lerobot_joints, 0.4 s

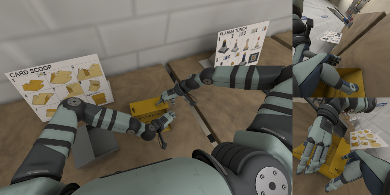R joints 114 61 42 115 25 -19 -115, 410 -195 84, 1 6 -100, 17 98 6, 58, tips 12 -9 104, 14 87 104, 5 36 63, -8 34 55. L joints 76 1 61 110 3 52 -85, 318 -191 34, 16 -28 -95, -48 81 -32, 81, tips 17 6 103, 18 -90 104, 3 -89 105, -10 -90 102. Torso joints 806. Base. Head -13 58. Camera 122 -19 665, 51 -12 -85, -23 -97 0
{"right_j1.pos": 113.7, "right_j2.pos": 60.9, "right_j3.pos": 41.8, "right_j4.pos": 115.0, "right_j5.pos": 24.7, "right_j6.pos": -18.9, "right_j7.pos": -115.2, "right_grip.pos": 72, "right_thumb_x.pos": 12.2, "right_thumb_y.pos": -8.7, "right_thumb_z.pos": 103.8, "right_index_x.pos": 13.6, "right_index_y.pos": 87.5, "right_index_z.pos": 104.5, "right_middle_x.pos": 5.3, "right_middle_y.pos": 36.4, "right_middle_z.pos": 62.8, "right_ring_x.pos": -8.4, "right_ring_y.pos": 34.2, "right_ring_z.pos": 55.5, "left_j1.pos": 75.8, "left_j2.pos": 1.2, "left_j3.pos": 60.6, "left_j4.pos": 110.3, "left_j5.pos": 2.6, "left_j6.pos": 52.4, "left_j7.pos": -84.7, "left_grip.pos": 100, "left_thumb_x.pos": 17.4, "left_thumb_y.pos": 6.4, "left_thumb_z.pos": 102.7, "left_index_x.pos": 18.1, "left_index_y.pos": -89.9, "left_index_z.pos": 103.9, "left_middle_x.pos": 3.2, "left_middle_y.pos": -89.1, "left_middle_z.pos": 105.1, "left_ring_x.pos": -10.5, "left_ring_y.pos": -89.8, "left_ring_z.pos": 102.2, "t1.pos": 806.1, "forward.pos": 0.0, "left.pos": 0.0, "turn_left.pos": 0.0, "pan.pos": -13.2, "tilt.pos": 57.9}

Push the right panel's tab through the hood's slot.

{"right_j1.pos": 118.5, "right_j2.pos": 62.6, "right_j3.pos": 42.1, "right_j4.pos": 116.6, "right_j5.pos": 28.2, "right_j6.pos": -21.0, "right_j7.pos": -113.8, "right_grip.pos": 72, "right_thumb_x.pos": 12.1, "right_thumb_y.pos": -8.3, "right_thumb_z.pos": 104.3, "right_index_x.pos": 12.6, "right_index_y.pos": 87.5, "right_index_z.pos": 104.5, "right_middle_x.pos": 5.4, "right_middle_y.pos": 36.4, "right_middle_z.pos": 62.9, "right_ring_x.pos": -8.4, "right_ring_y.pos": 34.2, "right_ring_z.pos": 55.5, "left_j1.pos": 87.2, "left_j2.pos": 7.7, "left_j3.pos": 69.4, "left_j4.pos": 119.1, "left_j5.pos": 23.1, "left_j6.pos": 37.4, "left_j7.pos": -74.3, "left_grip.pos": 100, "left_thumb_x.pos": 13.4, "left_thumb_y.pos": 10.4, "left_thumb_z.pos": 102.7, "left_index_x.pos": 18.0, "left_index_y.pos": -89.6, "left_index_z.pos": 103.5, "left_middle_x.pos": 3.3, "left_middle_y.pos": -89.3, "left_middle_z.pos": 105.0, "left_ring_x.pos": -10.4, "left_ring_y.pos": -89.4, "left_ring_z.pos": 102.2, "t1.pos": 806.1, "forward.pos": -0.2, "left.pos": 0.1, "turn_left.pos": 0.0, "pan.pos": -13.2, "tilt.pos": 57.9}
